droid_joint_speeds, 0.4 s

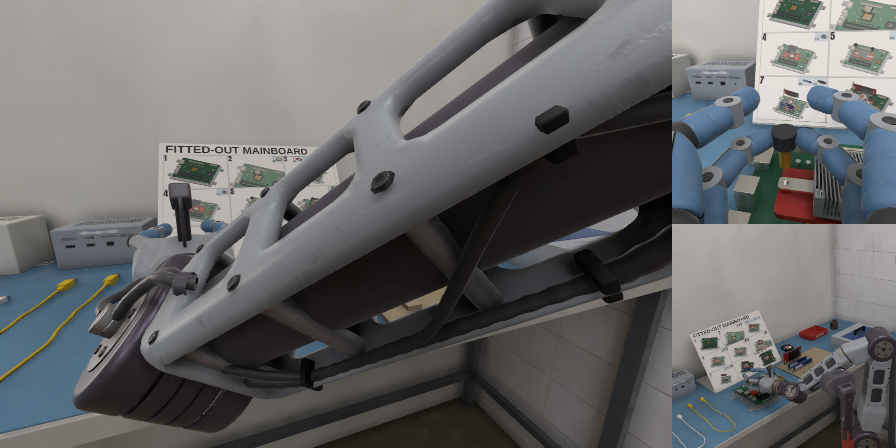R joints -48 -14 139 -127 51 -131, 715 242 109, 99 17 1, 17 -99 0, 34, tips 19 -25 147, 18 25 146, -18 16 146, -18 -16 146. Torso joints 39. Base. Head -19 12. Camera 305 160 214, 92 -32 -22, -32 -95 0

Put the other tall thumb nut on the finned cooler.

[-0.01, 0.01, 0.04, -0.02, 0.03, 0.04, 0.73, 0.000, 0.000, 0.000, 0.000, 0.000, 0.000, 0.000, 0.000, 0.000, 0.000, 0.000, 0.000, 0.000, 0.000, 0.000, 0.000, 0.00, 0.00]
